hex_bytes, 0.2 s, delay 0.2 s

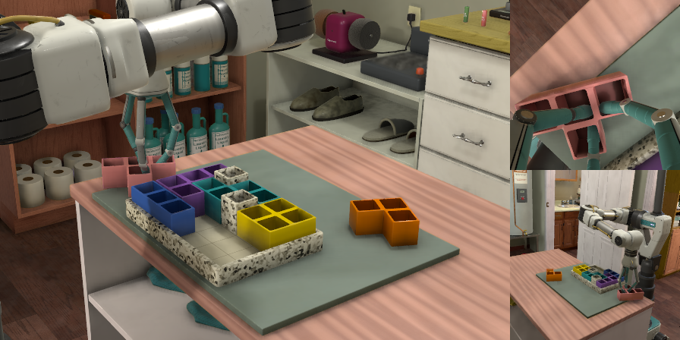R -192 556 1338, 0 100 0, 81 0 -58, 12, tips 0 -9 200, 13 5 201, -13 5 201. Camera 605, 0 39 92, 100 0 0

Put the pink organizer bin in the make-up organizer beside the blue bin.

80680276A7FE82681CFFF8008997AB6D375577D91B74977E
